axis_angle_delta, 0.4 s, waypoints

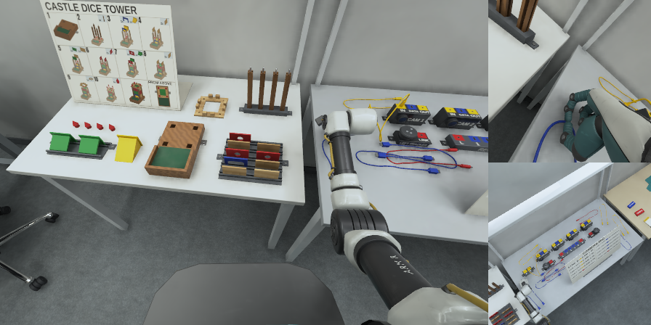R 636 -342 775, 0 -3 -100, 98 -17 0, 0, tips 20 38 106, 24 51 107, 7 44 65, -10 41 57, -21 41 52. Base. Head -1 51. Camera 98 -4 1395, 57 0 -82, -1 -100 0

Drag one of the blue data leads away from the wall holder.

position: 0.0 0.0 0.8; rotation: 0.14 0.98 0.15 0.2; thumb: -0.2 0.9 -0.5; index: -0.3 -0.6 -0.4; middle: 0.0 0.1 -0.2; ring: -0.1 0.3 -0.2; little: 0.0 0.0 -0.1
base: 0.0 0.0 0.0
